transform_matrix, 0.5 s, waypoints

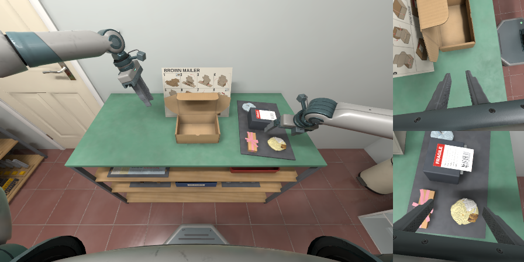R 586 -420 119, 42 -6 -90, -15 -99 0, 119. L 675 226 241, 0 -26 -97, -100 0 0, 36. Base. Head 0 50. Camera 133 -1 666, 64 0 -77, 0 -100 0
right matrix: 0.894 -0.154 0.422 0.586 -0.141 -0.988 -0.063 -0.420 0.426 -0.003 -0.905 0.119; gripper: 0.119
left matrix: 0.005 -1.000 -0.003 0.675 -0.966 -0.004 -0.260 0.226 0.260 0.004 -0.966 0.241; gripper: 0.036
base: 0.000 0.000 0.000
head: 0.001 0.872

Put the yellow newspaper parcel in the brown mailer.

right matrix: 0.895 -0.170 0.413 0.579 -0.153 -0.985 -0.073 -0.446 0.419 0.002 -0.908 0.087
left matrix: 0.005 -1.000 -0.003 0.675 -0.965 -0.004 -0.261 0.226 0.261 0.004 -0.965 0.241
